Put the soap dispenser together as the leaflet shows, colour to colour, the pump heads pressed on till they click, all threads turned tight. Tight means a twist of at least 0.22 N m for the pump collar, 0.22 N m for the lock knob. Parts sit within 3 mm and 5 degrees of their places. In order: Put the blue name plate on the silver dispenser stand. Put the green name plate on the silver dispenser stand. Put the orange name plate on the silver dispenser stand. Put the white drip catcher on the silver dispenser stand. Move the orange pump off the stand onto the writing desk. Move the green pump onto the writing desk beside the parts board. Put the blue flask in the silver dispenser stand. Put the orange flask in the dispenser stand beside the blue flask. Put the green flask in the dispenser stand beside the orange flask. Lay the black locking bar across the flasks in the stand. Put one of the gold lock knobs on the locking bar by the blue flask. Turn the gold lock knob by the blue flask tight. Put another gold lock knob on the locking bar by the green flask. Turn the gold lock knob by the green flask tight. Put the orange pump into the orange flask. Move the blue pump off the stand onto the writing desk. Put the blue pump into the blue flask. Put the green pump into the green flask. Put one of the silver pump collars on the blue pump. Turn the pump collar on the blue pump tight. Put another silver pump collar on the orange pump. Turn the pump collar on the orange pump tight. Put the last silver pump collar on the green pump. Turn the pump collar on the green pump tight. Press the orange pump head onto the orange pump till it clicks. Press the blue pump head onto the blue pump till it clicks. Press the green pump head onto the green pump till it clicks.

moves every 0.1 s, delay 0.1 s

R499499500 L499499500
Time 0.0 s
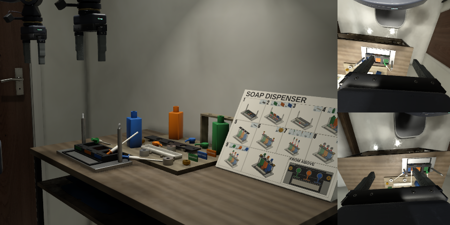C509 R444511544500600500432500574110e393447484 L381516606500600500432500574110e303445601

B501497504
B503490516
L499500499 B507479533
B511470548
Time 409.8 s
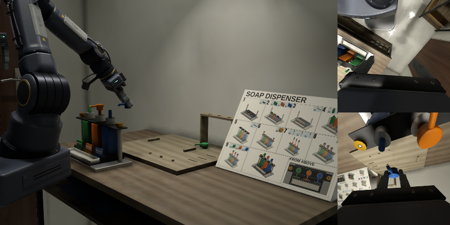C509 R463553609551582525457499590028e392460549 L341522611500600500407500537110e290455552

R467483475
R478491482500501500500
R488499490
R495505495
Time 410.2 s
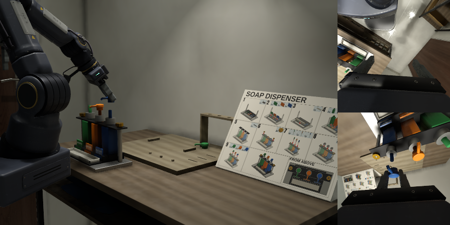C509 R451548599552582525458499591028e381459532 L341522611500600500407500537110e290455552

R498507498
R500506499
R501504499
R501501499500500500500
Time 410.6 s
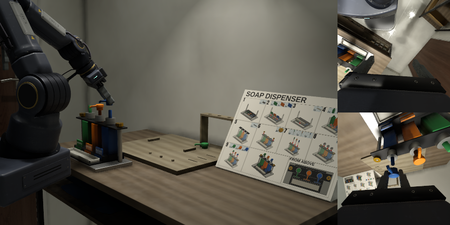C509 R450550599552582524458500591028e380459532 L341522611500600500407500537110e290455552

R500500499
hold
hold
hold
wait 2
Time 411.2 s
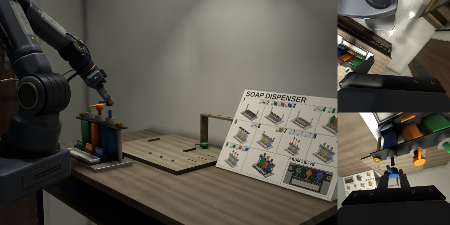C509 R450551599552582524458500591028e380460533 L341522611500600500407500537110e290455552

hold
hold
hold
hold
R501500499
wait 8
R501501498
R501503498
R502504498500500501500
R501504499
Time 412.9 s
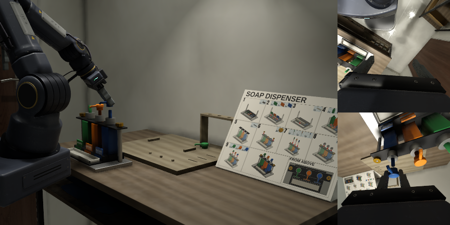C509 R450552599552582524458500591028e380460533 L341522611500600500407500537110e290455552

R501504499
R500504499
R500504499
R500504499
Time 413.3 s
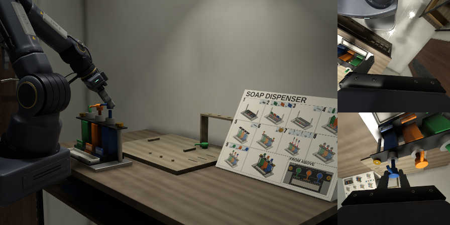C509 R450553599551582524458499591028e381460535 L341522611500600500407500537110e290455552

R500505499
R501505499
R501503499
R500499499
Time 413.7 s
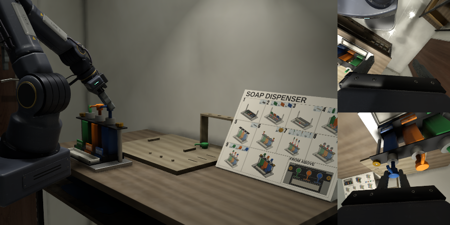C509 R450555599551582524458499591028e380460536 L341522611500600500407500537110e290455552

hold
R501499499
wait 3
R500502499
R500505499
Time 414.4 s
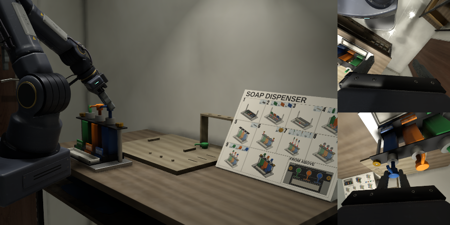C509 R450555599551583524458499591028e381460536 L341522611500600500407500537110e290455552

R500507498
R500508498
R501511498
R501512498
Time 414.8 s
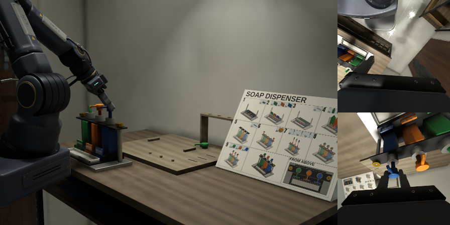C509 R450555599552582525458499591028e380461537 L340522611500600500407500537110e290455552

R500514498
R501515498
R501513498
R501512498
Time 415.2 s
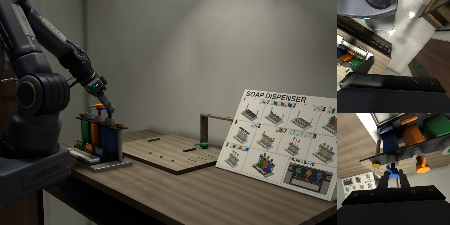C509 R450557599552581525458499591028e379461538 L340522610500600500407500537110e290455552

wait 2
R501509498
R501506498
R501503498
R501500498
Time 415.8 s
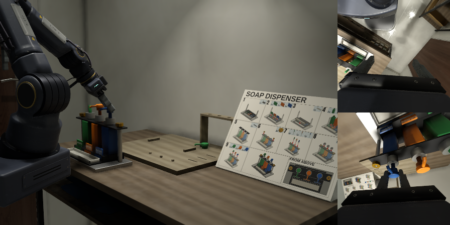C509 R450557599552582525458499591028e379461537 L340522611500600500407500537110e290455552

R501499498
R501498498
hold
hold
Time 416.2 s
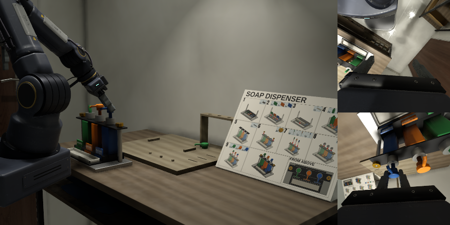C509 R451557599551583524458499591028e381461537 L341522611500600500407500537110e290455552

R500498499
hold
hold
R500499499
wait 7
R500499499500500500510
hold
hold
hold
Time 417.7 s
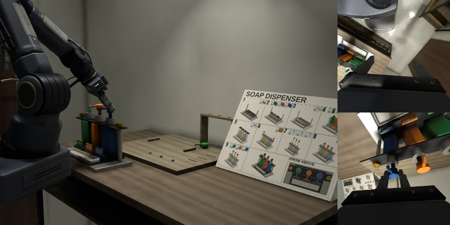C509 R451557599551583524458499591033e381461537 L341522611500600500407500537110e290455552

hold
hold
R501496498
R501492498501501500500
R505489500503503502500
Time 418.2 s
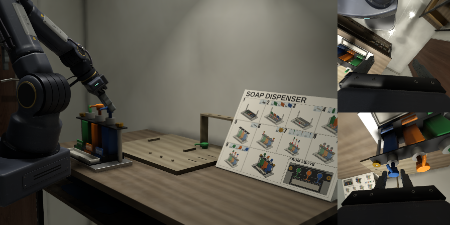C509 R451556599551583524458499591038e381460537 L341522611500600500407500537110e290455552

R512490503506506504500
R524493506511512508500
R534498509516517512528
R544505512521522517500
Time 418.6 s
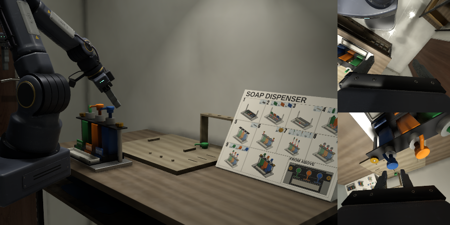C509 R457552601547584528470486594038e386458536 L341522611500600500407500537110e290455552

R551510515524525520500
R555511515524528523500
R553511514522527523500e579499505
R551510514521526523500e573506502
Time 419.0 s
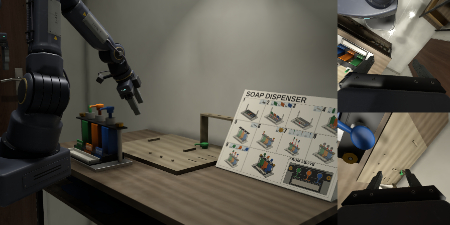C509 R478556607535585539513454588066e414453542 L341522611500600500407500537110e290455552

R549509514519524523500
R548509514518524524500
R549509515518525526500
R550512515517525527500
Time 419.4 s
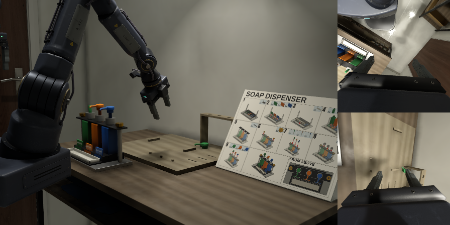C509 R498561613523583551558446561066e442457543 L341522611500600500407500537110e290455552

R551516515516525529500
R546522515514522528500
R544530514513521528500
R538535513511518525500
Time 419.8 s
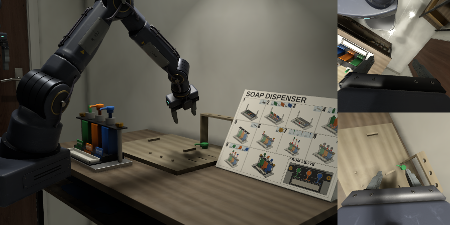C509 R519568619511578562591467525066e461470550 L341522611500600500407500537110e290455552

R534540513509516522500
R527539514507512518500
R518533513505508513500
R510525512503505509500
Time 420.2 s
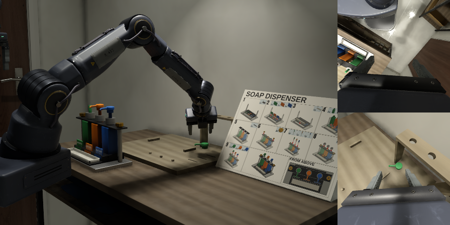C509 R533584625502572569600494503066e476489556 L341522611500600500407500537110e290455552

R503515510502503504500
R500508507
R498503503500500500500
hold
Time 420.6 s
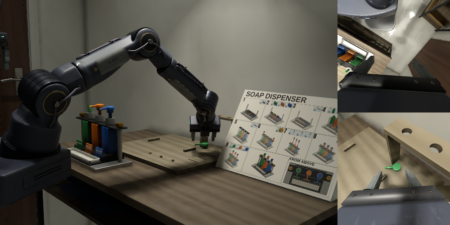C509 R535590628501570571600500499066e480499559 L341522611500600500407500537110e290455552

hold
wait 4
R499498500
hold
hold
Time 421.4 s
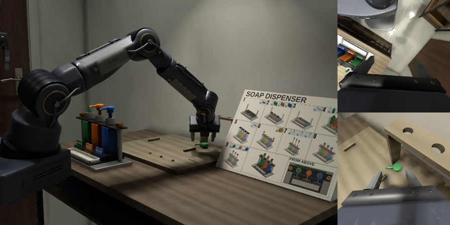C509 R535590628501571571600500499066e480499559 L341522611500600500407500537110e290455552

hold
R499501502
R498504505500501500500
R498509510500502500500
R498512514
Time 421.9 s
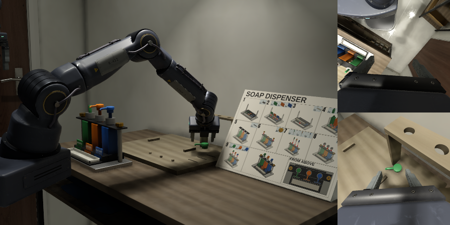C509 R535591630501571571600500498066e480500560 L341522611500600500407500537110e290455552

R498514515
R499513514
R500510510500501500500
R499506506e498509507
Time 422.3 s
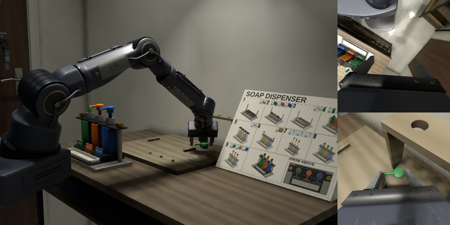C509 R534597636502571570600500497066e480506563 L341522611500600500407500537110e290455552

R499502503e498504504
Re499502502
hold
R499499499501500500488
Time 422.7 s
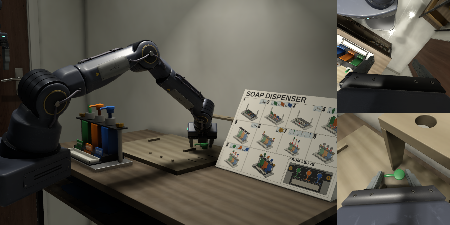C509 R534598637502571570600500497066e480508565 L341522611500600500407500537110e290455552

R499498499
hold
hold
hold
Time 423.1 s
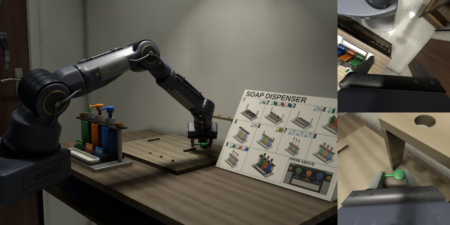C509 R534598637502570571600500497057e480508565 L341522611500600500407500537110e290455552

hold
R500499499500500500496
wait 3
R498497497
R496495493
R493492486500499500500
R489490481499497500500
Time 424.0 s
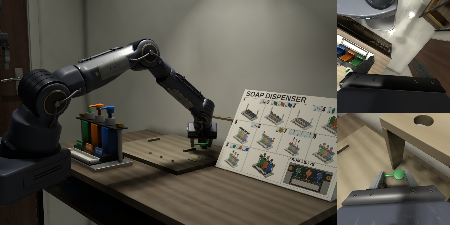C509 R534597636502570571600500497057e480506564 L341522611500600500407500537110e290455552

R482486481498492500500
R474485488498486500500
R467487500498479500500
R462492510499473500500
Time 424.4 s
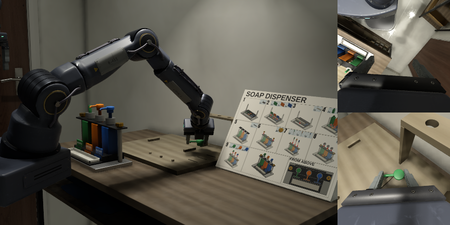C509 R527593630495572569600500507057e479498561 L341522611500600500407500537110e290455552

R463499514501474501500
R469506513502477501500
R477510510502484501500
R487512506501490501500e501519509
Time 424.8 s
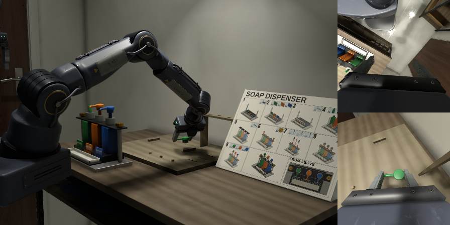C509 R513592634471572564591500541057e478502564 L341522611500600500407500537110e290455552

R494511502
R498509500501499500500
R499505499
R500503499
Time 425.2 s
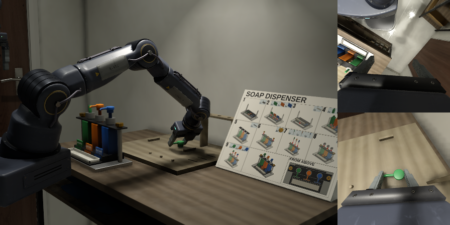C509 R509597636464571561587501549057e479507566 L341522611500600500407500537110e290455552

hold
hold
hold
R499499500500500500510
R499499500500500500509
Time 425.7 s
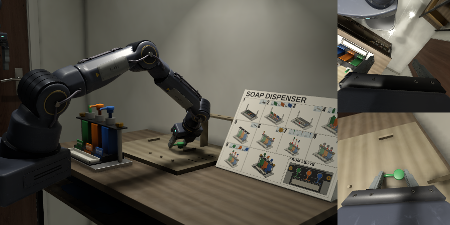C509 R510598636465570562587501549057e479508566 L341522611500600500407500537110e290455552

hold
hold
hold
hold
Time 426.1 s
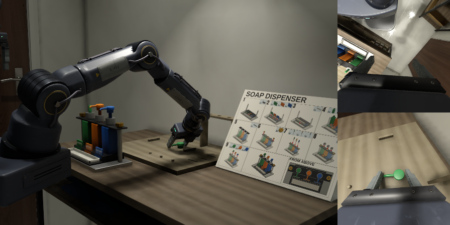C509 R509598636465570562587501549066e479508566 L341522611500600500407500537110e290455552

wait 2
R500495499
R500490499500499499500
R500481499500496495500
R500473499499492491474
R500466500498486484500
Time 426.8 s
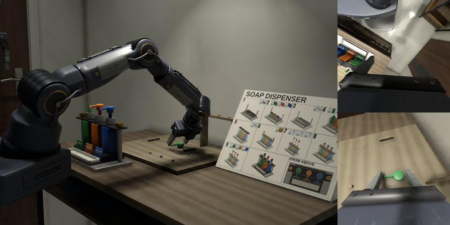C509 R510594636465571561586498551066e478505566 L341522611500600500407500537110e290455552

R500463500496479478500
R501467500495472474500
R503475500494467473500
R504487500492464473500
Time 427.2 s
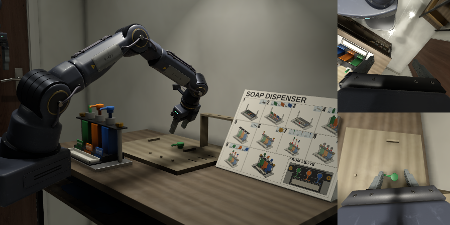C509 R510580636472583548565479573050e471495567 L341522611500600500407500537110e290455552

R503496500491463474500
R502504500489462477500e485513520
R503509499488461480500e487519521
R503515499487462483500
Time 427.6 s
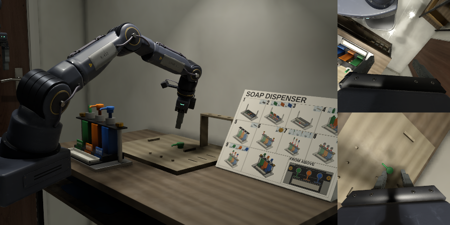C509 R512578636485596526510476596040e464496573 L341522611500600500407500537110e290455552

R503520499488465486500
R502523499490472491500
R501522499492481494500
R501518499495490497500
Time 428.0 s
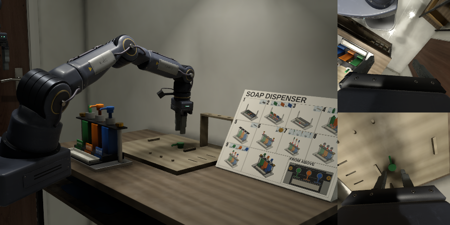C509 R513586637497600505459495591040e461506580 L341522611500600500407500537110e290455552

R500511499498496499500
R500505499
hold
R499500499
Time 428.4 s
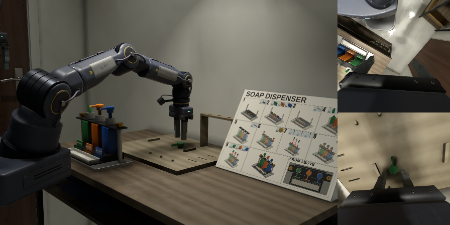C509 R513591637500600500450500587040e462511582 L341522611500600500407500537110e289455552

hold
hold
hold
R500503499
R500508499
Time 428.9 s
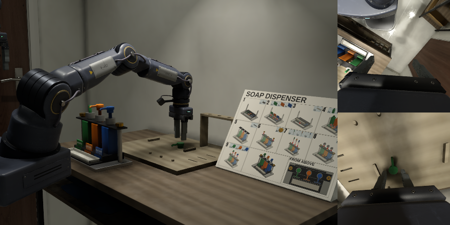C509 R513592637500600500451500587040e462511582 L341522611500600500407500537110e290455552

R499514498
R499516498
R499515498
R499510499
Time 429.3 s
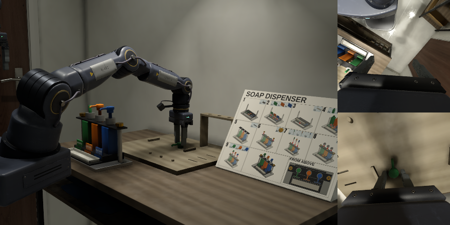C509 R513598636500600500451500587040e462513582 L341522611500600500407500537110e290455552

R499505500
hold
R500499499
R500498499500500499479
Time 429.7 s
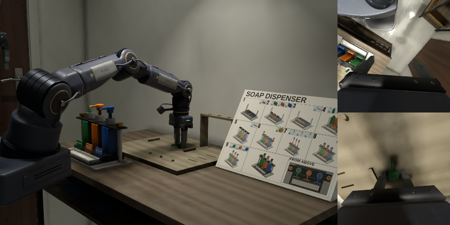C509 R513600636500600500451500587040e462515583 L341522611500600500407500537110e290455552

hold
hold
hold
hold
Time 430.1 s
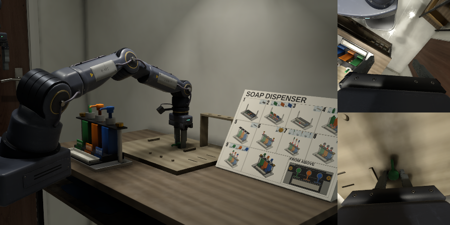C509 R513600636500600500451501587029e462515583 L341522611500600500407500537110e290455552

hold
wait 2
R497496499
R494493498
R486486498501499500500
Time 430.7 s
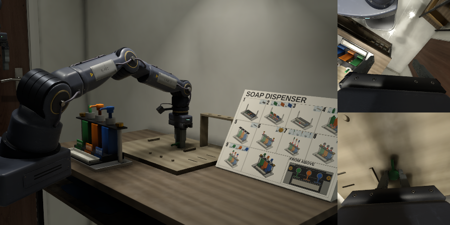C509 R513599636500600500451500587028e462515583 L341522611500600500407500537110e290455552

R477481496500498500500
R465475496500498500500
R456472495500498500500
R451470495500497500500
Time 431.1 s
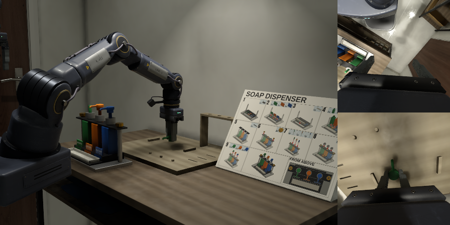C509 R502591635501600500449500586028e455502583 L341522611500600500407500537110e290455552

R448469494499497500500e462461493
R447469494499497500500e462464491
R448470494499497501500e465468488
R449470494500497501500
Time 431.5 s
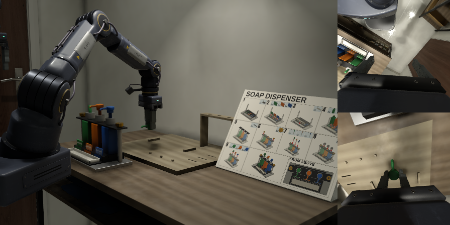C509 R481579633501600500445500584028e439485579 L341522611500600500407500537110e290455552

R447470494500497500500
R447469494500497500500
R448470494499497500500
R450471494499497500500
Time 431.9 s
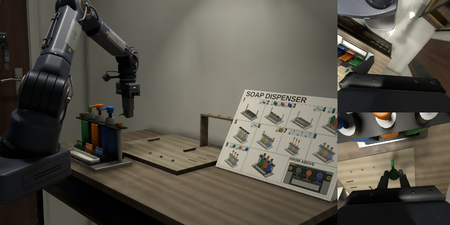C509 R459566631501600500442500581028e426472571 L341522611500600500407500537110e290455552

R448470494500497500500
R449470494500497501500
R450471494500497501500
R458478495e478492485
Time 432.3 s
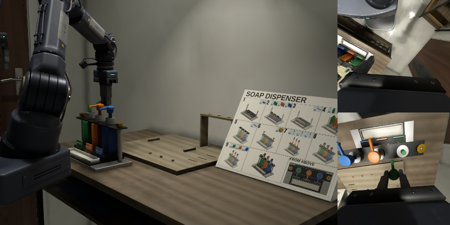C509 R438554629501600500438500579028e415464562 L341522611500600500407500537110e290455552

R467485496499498500500
R477493497
R487500498
R495506498
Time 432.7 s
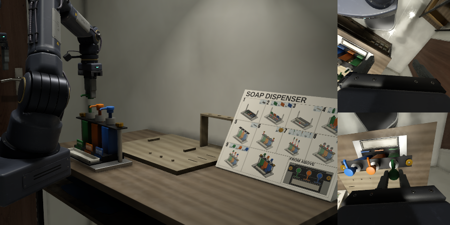C509 R426549628501600499436501577028e408461557 L341522611500600500407500537110e290455552

R499507499
R500506499
R501504499
hold
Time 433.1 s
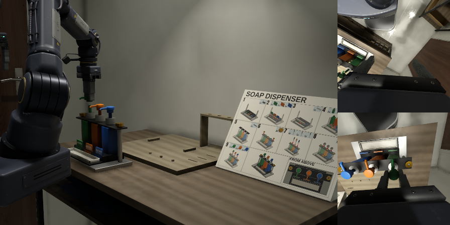C509 R425552628501600499436501577028e407462558 L341522611500600500407500537110e290455552

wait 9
R500500498
R501500498
hold
hold
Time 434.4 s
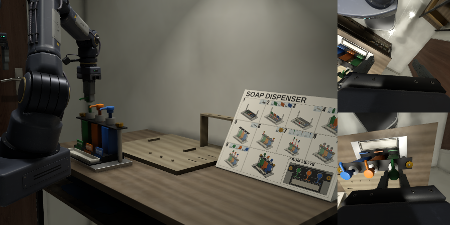C509 R425552627501600499436501577028e407462558 L341522611500600500407500537110e290455552

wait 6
R501501498
R501503497
R501504497500501500500
R501504498
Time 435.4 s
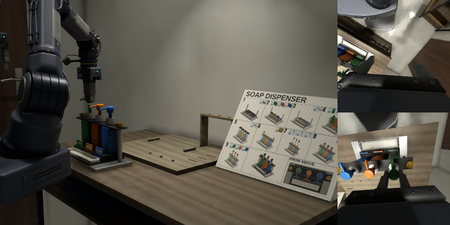C509 R425553627501600499436501577028e407462558 L341522611500600500407500537110e290455552

R501504499
R500504499
R500504499
R500504498
